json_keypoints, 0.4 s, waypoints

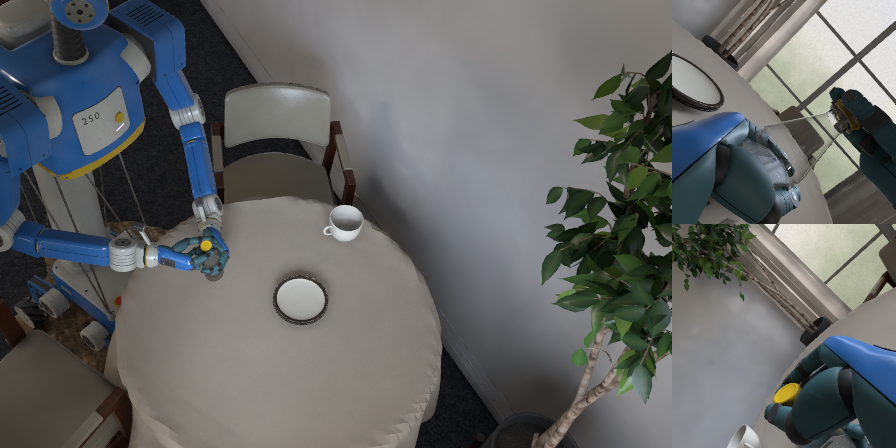R 470 10 930, 21 98 -1, 98 -21 -5, 0, tips 18 39 122, 16 62 123, 7 45 59. L 469 -20 837, 16 -99 -1, -98 -16 8, 5, tips 13 -35 120, 19 -60 121, 5 -50 115. Base. Camera 1209 -778 2402, -27 56 -78, 81 58 13
{"right": {"points": [444.9, -107.0, 931.0, 460.4, 12.4, 930.6, 480.0, 8.2, 929.5], "thumb": [17.6, 38.7, 121.7], "index": [16.3, 62.3, 122.6], "middle": [6.7, 45.2, 58.8]}, "left": {"points": [448.8, 98.0, 838.0, 456.3, -22.4, 837.7, 480.7, -18.3, 835.7], "thumb": [13.3, -35.1, 119.9], "index": [19.1, -59.6, 121.1], "middle": [5.0, -50.3, 115.0]}, "base": [0.0, 0.0, 0.000]}

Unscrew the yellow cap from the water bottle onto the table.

{"right": {"points": [445.9, -109.3, 931.8, 460.4, 10.3, 931.8, 480.0, 6.2, 930.8], "thumb": [19.5, 77.4, 97.3], "index": [26.7, 14.8, 88.4], "middle": [6.5, 45.0, 62.5]}, "left": {"points": [466.9, 103.5, 836.2, 451.9, -16.0, 838.0, 471.7, -16.8, 835.9], "thumb": [23.9, -71.1, 101.0], "index": [20.0, -38.4, 113.2], "middle": [5.1, -49.2, 114.5]}, "base": [-0.2, 0.0, 0.000]}
